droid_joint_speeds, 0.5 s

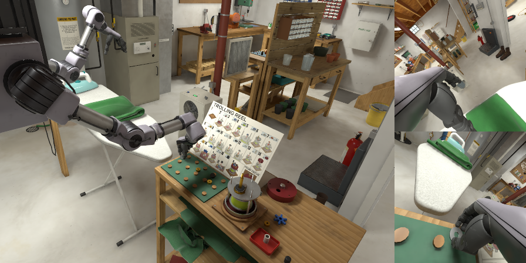R joints 42 -1 47 35 -77 -74, 622 -158 16, 0 0 -100, 33 94 0, 23, tips 15 28 124, 22 65 126, 5 66 125, -11 40 66, -27 38 59. L joints 53 27 97 28 -112 3, 593 424 416, 0 0 -100, -100 0 0, 96, tips 15 12 123, 26 -105 124, 5 -106 125, -16 -106 122, -40 -102 103. Torso joints 804. Base. Camera -110 -966 805, 61 60 -51, 73 -68 7

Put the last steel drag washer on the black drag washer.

[0.00, 0.00, -0.01, 0.00, 0.00, 0.00, 0.97, 0.000, 0.007, -0.001, -0.001, -0.009, -0.002, 0.000, -0.006, 0.000, 0.000, 0.000, 0.000, 0.000, 0.000, 0.000, 0.00, 0.00, 0.00, 0.00, 0.00, 0.00, 0.00, 0.000, 0.000, 0.000, 0.000, 0.000, 0.000, 0.000, 0.000, 0.000, 0.000, 0.000, 0.000, 0.000, 0.000, 0.000, 0.000, 0.000, 0.000, 0.000]
